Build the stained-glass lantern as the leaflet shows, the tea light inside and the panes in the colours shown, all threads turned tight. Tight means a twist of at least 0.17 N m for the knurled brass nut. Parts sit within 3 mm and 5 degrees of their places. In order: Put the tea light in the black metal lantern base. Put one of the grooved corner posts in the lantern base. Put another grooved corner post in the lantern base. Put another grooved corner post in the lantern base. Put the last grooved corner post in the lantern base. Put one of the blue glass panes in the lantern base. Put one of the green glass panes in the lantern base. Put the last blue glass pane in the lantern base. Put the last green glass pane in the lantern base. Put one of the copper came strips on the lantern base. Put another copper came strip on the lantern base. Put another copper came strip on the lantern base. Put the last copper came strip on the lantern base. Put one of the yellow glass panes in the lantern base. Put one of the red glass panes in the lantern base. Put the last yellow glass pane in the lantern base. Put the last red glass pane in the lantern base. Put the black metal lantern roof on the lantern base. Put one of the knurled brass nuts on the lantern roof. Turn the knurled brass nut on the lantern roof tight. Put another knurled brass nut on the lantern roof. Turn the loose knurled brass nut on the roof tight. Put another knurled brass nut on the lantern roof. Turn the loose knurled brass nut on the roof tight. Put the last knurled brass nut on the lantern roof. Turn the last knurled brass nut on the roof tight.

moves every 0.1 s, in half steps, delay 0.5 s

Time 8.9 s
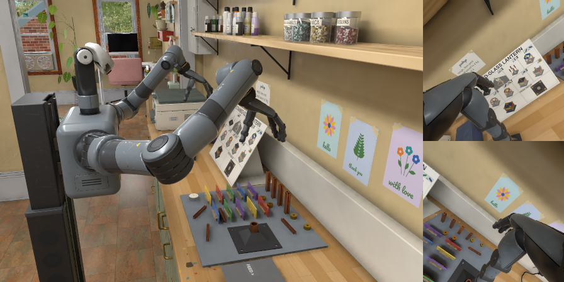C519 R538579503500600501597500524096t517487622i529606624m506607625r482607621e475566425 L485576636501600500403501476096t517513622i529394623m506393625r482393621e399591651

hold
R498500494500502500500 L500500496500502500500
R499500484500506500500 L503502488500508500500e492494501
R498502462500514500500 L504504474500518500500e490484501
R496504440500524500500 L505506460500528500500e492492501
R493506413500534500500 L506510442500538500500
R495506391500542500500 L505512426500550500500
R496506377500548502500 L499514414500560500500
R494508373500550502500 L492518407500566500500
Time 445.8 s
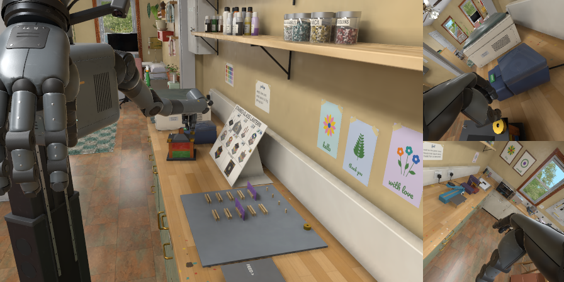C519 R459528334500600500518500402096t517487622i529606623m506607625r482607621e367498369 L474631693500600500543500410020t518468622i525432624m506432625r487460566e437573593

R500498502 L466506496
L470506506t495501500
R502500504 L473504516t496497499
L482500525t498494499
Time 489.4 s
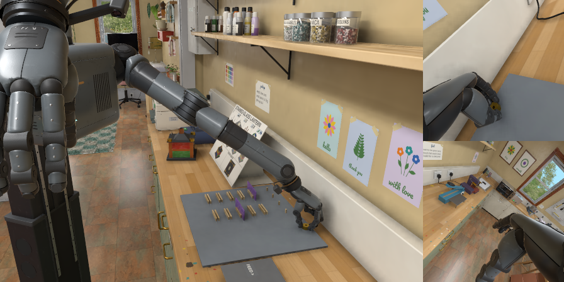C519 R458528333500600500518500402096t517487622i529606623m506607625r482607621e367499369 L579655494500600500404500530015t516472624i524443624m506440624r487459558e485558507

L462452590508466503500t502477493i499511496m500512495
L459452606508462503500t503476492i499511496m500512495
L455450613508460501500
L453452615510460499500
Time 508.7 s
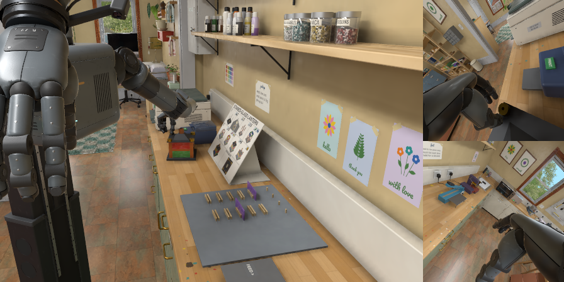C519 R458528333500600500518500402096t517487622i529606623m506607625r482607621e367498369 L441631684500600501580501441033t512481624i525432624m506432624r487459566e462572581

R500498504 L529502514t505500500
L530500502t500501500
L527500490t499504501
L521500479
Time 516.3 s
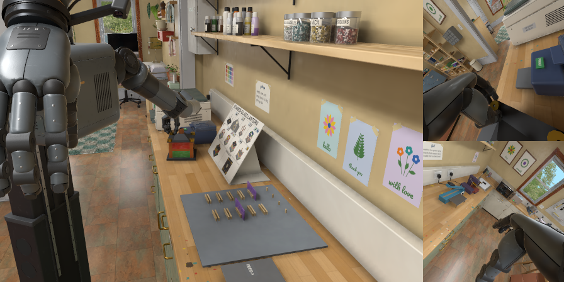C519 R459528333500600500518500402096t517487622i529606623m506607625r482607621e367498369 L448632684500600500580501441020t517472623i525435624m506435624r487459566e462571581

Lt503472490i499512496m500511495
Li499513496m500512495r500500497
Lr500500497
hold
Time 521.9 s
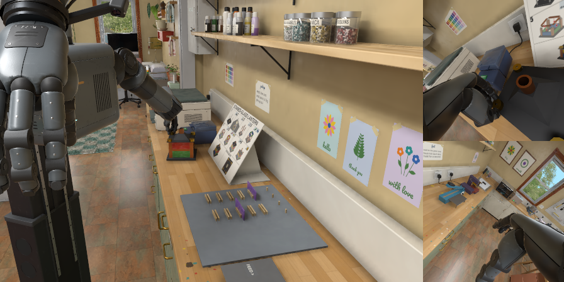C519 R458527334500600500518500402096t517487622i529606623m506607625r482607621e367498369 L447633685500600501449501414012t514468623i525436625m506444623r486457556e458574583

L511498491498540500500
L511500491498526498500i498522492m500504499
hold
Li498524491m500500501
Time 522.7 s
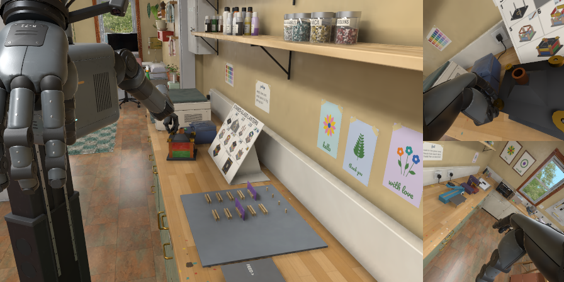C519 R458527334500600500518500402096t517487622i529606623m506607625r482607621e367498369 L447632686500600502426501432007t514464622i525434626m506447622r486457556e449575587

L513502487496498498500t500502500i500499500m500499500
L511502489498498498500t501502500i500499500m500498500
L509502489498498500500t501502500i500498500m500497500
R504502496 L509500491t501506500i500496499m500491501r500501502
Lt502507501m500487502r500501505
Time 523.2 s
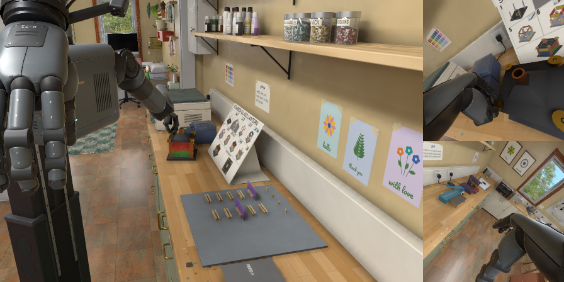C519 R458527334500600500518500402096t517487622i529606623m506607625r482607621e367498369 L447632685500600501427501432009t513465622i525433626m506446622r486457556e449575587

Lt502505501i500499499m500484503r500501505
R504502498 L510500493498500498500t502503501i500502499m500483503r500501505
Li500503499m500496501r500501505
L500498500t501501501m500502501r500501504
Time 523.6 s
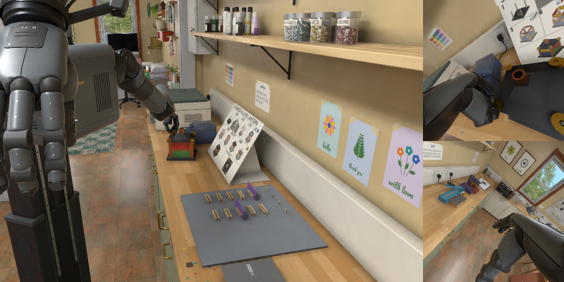C519 R458527334500600500518500402096t517487622i529606623m506607625r482607621e367498369 L447632685499600501428500430015t513468622i526430626m506444622r486457557e450575586

R500498504 L496488502m500504500r500501503
L496470502t501500500m500503500
L498446500
L500426498r500500501
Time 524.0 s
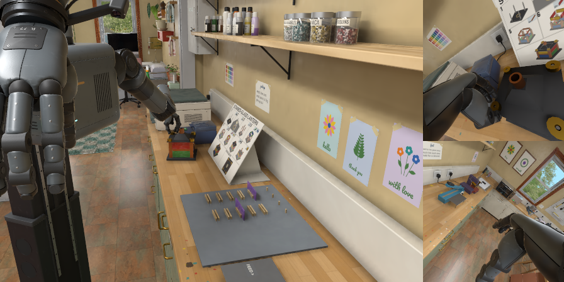C519 R459528333500600500518500402096t517487622i529606623m506607625r482607621e367498369 L449631684500600500428500431028t516474623i526431624m506428624r487459564e451575586

L502416498e519478509
R498502498 L504418498
L502438500
L500462500
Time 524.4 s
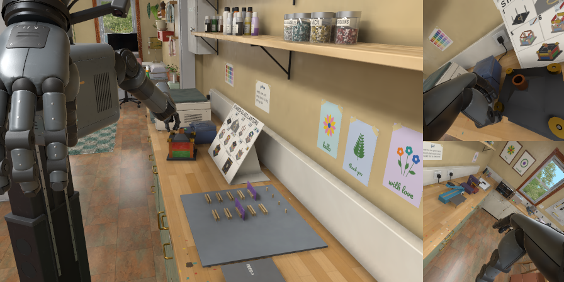C519 R459527334500600500518500402096t517487622i529606623m506607625r482607621e367499368 L448625684500600500428500431026t517474624i526431624m506432625r487460566e451574586

R498498500 L500482500
hold
L500500500
hold
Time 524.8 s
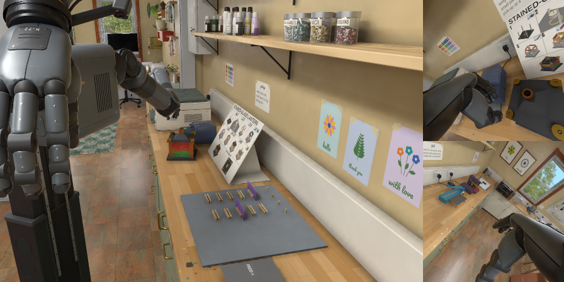C519 R459528333500600500518500402096t517487622i529606623m506607625r482607621e367499369 L448608684500600501428500430026t517474623i526431624m506432625r487460567e455570588

hold
hold
hold
hold
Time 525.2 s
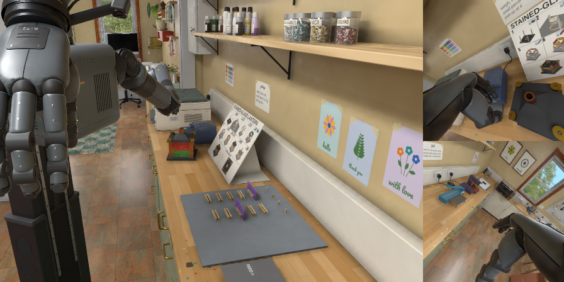C519 R459528333500600500518500402096t517487622i529606623m506607625r482607621e367498369 L448607684500600500428500430026t517474623i526431624m506432625r487460567e455570588

hold
hold
hold
hold
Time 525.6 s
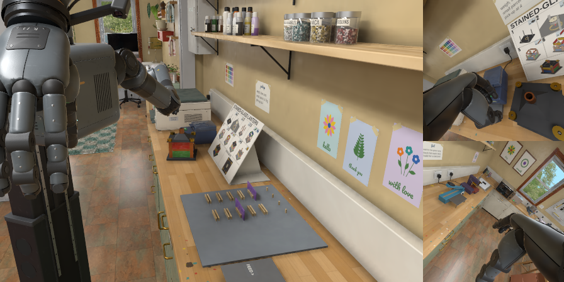C519 R459528333500600500518500402096t517487622i529606623m506607625r482607621e367498369 L448607684500600500428500430026t517474623i526431624m506432625r487460567e455570588

hold
hold
hold
hold
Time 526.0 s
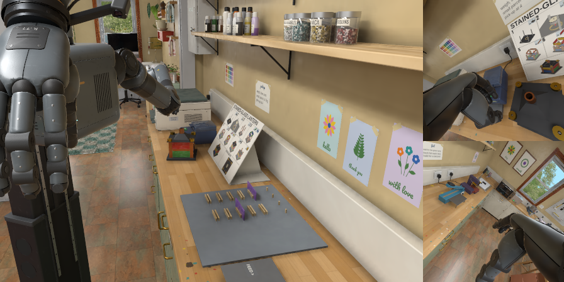C519 R459528333500600500518500402096t517487622i529606623m506607625r482607621e367498369 L448607684500600500428500430026t517474623i526431624m506432625r487460567e455570588

done
